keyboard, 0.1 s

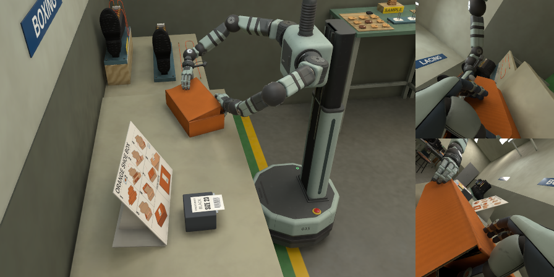R -109 1006 1846, 3 87 -50, -16 -49 -86, 72, tips 14 -2 104, 17 82 105, 4 82 105, -11 81 102. L 54 1020 1680, -22 84 49, 31 54 -78, 73, tips 7 8 103, 17 -77 107, 6 -78 105, -3 -88 99. Base. Camera 1890, -1 58 81, 100 1 0

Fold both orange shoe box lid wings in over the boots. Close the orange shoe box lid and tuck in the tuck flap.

R> f2 q1 x16 index 1 -1 -1 L> d2 f1 w1 x14
